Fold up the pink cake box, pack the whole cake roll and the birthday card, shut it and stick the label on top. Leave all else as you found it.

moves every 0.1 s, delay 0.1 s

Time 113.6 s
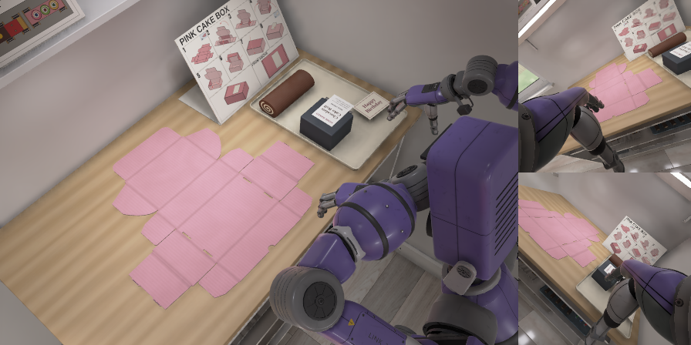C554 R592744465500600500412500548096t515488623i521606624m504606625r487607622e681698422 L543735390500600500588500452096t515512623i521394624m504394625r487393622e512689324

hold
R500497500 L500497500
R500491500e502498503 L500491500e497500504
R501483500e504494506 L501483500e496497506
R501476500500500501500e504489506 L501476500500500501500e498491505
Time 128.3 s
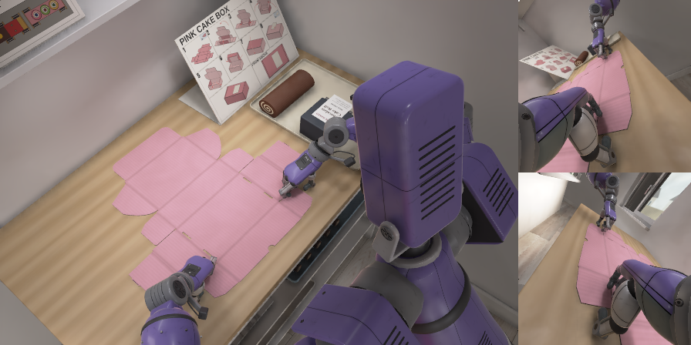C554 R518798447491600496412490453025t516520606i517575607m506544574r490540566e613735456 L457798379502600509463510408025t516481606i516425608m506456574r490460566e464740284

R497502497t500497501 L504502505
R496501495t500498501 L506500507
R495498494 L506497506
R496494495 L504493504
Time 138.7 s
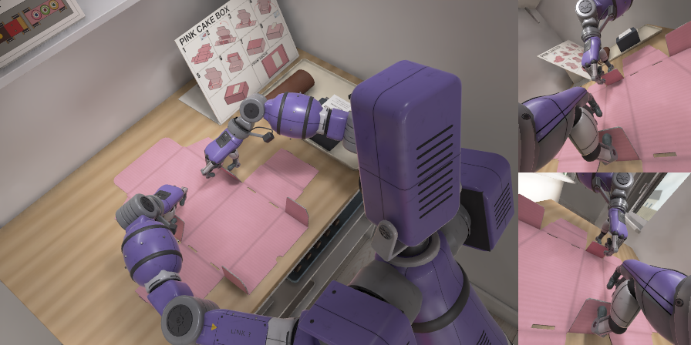C554 R464785455491599495415490449023t519521605i517575608m506544574r490540566e557737451 L438784423503599510467510406023t518479606i516425608m506457575r490460565e461738333

R494521493t499498501 L506520508
R495518494t498498501 L504519506t499501501
R496516495 L504517505t499501500
R497512496 L503511504
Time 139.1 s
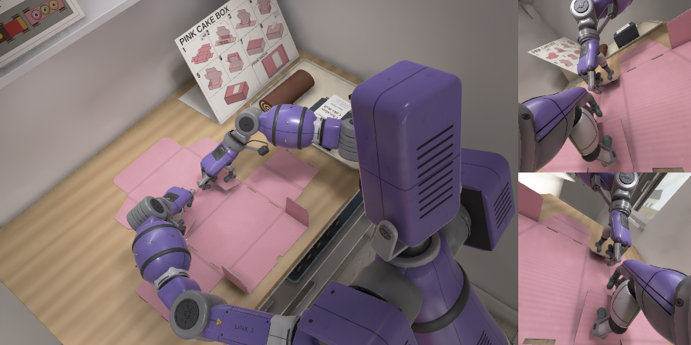C554 R461793451491599494415489449026t517519606i517575608m506544574r490540566e554740447 L441793427503599510467510406025t517481606i516425608m506457575r490460565e464741337

R498507498 L502507502t499501500
R500499500t499499501 L501499500e498496499
R501492500 L500491499e495493497
R502479502 L498478498
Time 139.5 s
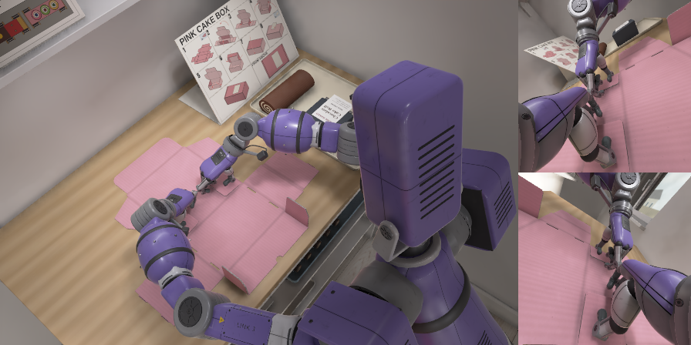C554 R460795450491599495415489449026t516518607i517575608m506544574r490540566e553741446 L442795428503599510467510406026t515482606i516425608m506457575r490460565e464742338

R505468503 L498468494t501500500
R513461503t500501499 L500462487
R522462502 L502463479
R532472506 L501472468
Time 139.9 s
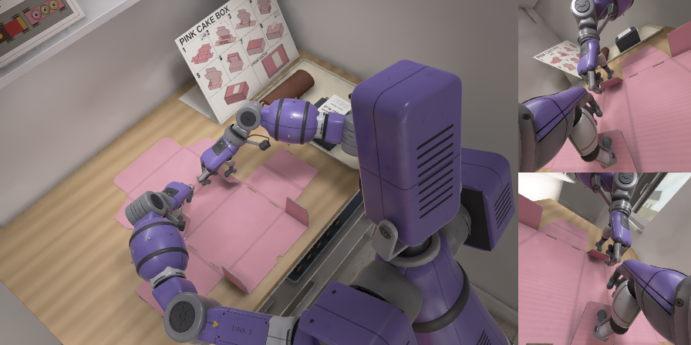C554 R463783451491599495415489449027t516517607i517575608m506544574r490540566e558737451 L441783425503599510467510406026t516482607i516425608m506457575r490460565e461737332

R540483513e539493518 L497482458
R546493519 L492492450
R548497522 L489497448e497496453
R548504523 L488504448e500497455
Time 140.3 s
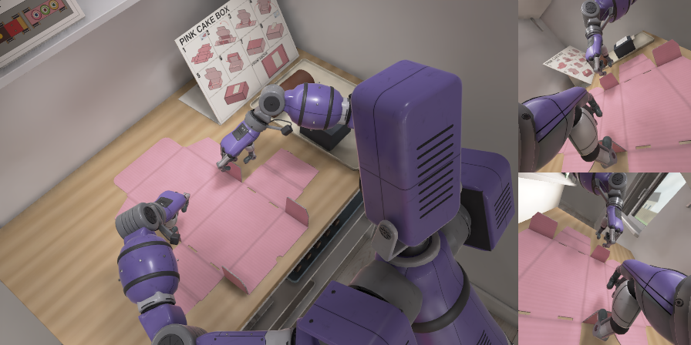C554 R478775456490599495414489449026t516518606i517575608m506544574r490540566e574734458 L440774409502599510467511406026t516482606i516425608m506457575r490460565e457735315

R547509524 L487509449e503499459
R545515524 L486515450e506501462
R543517524 L486518452
R542521523 L486521453
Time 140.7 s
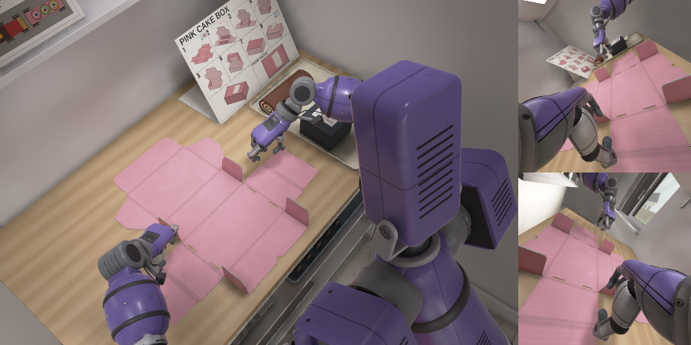C554 R499778466490599495415489449026t516518606i517575608m506544574r490540566e592734460 L434778387502599511467511406026t516482606i516425608m506457575r490460565e458735297

R541522523 L486522455
R534524519 L488524463
R523524514 L492524475
R513522509 L495523485
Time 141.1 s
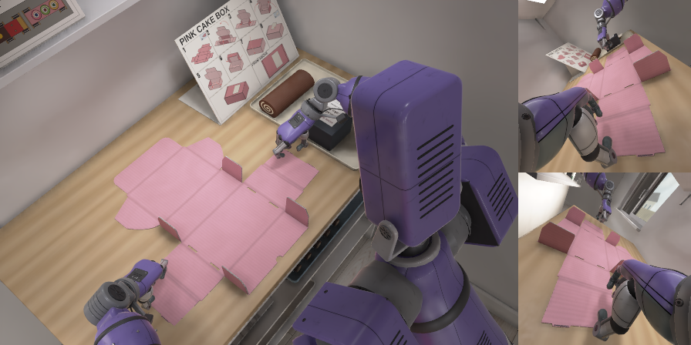C554 R515787475490599495415489449026t516518606i517575608m506544574r490540566e603735459 L429787369503599511467511406026t516482606i516425608m506457575r490460565e461736285

R505517504 L497517494
L499509499
R500504500
hold
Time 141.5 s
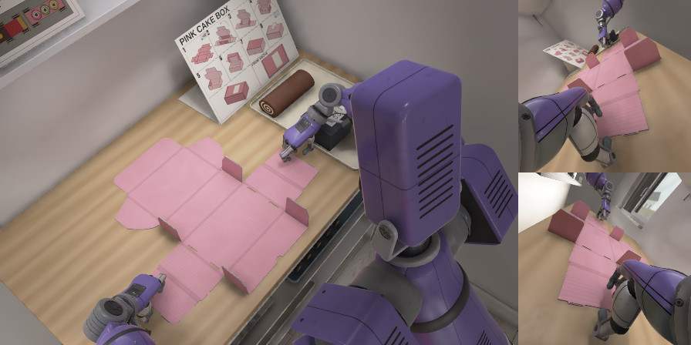C554 R519794477491599494415489449026t516518606i517575608m506544574r490540566e604737458 L427794365503599510467511406026t516482606i516425608m506457575r490460565e462738285

hold
R499503500 L500503501
R499506499 L499507502499500500500
R499509498500500499500e498500500 L499510502
